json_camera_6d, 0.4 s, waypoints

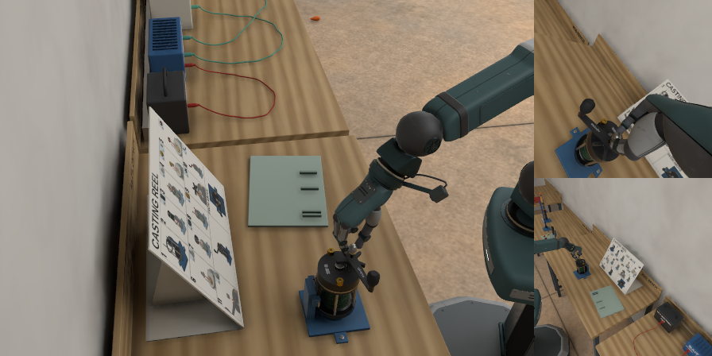R 156 122 1027, 0 75 66, -91 28 -32, 3, tips 15 33 124, 16 59 125, 7 44 65. Base. Camera 969, 0 -75 -66
{"arm": {"position": [0.156, 0.122, 1.027], "rotation": [0.425, 0.600, -0.677, -0.905, 0.278, -0.322], "gripper": 0.003, "thumb": [0.015, 0.033, 0.124], "index": [0.016, 0.059, 0.125], "middle": [0.007, 0.044, 0.065]}, "base": [0.000, 0.000, 0.000]}

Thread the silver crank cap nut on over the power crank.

{"arm": {"position": [0.156, 0.130, 1.035], "rotation": [0.419, 0.600, -0.682, -0.908, 0.270, -0.321], "gripper": 0.000, "thumb": [0.016, 0.039, 0.122], "index": [0.017, 0.054, 0.123], "middle": [0.007, 0.044, 0.066]}, "base": [0.000, 0.000, 0.000]}
